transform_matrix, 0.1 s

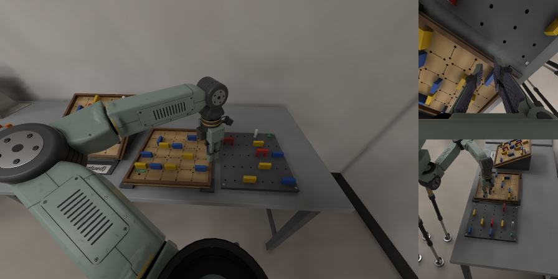R 618 20 83, 1 1 -100, -83 -56 -1, 22. Base. Camera 240 5 495, 74 4 -67, 6 -100 0
matrix: 0.561 -0.828 0.008 0.618 -0.828 -0.561 0.005 0.020 0.000 -0.010 -1.000 0.083; gripper: 0.022
base: 0.000 0.000 0.000

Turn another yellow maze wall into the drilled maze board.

matrix: 0.412 -0.911 -0.001 0.598 -0.911 -0.412 -0.001 -0.023 0.001 0.001 -1.000 0.083
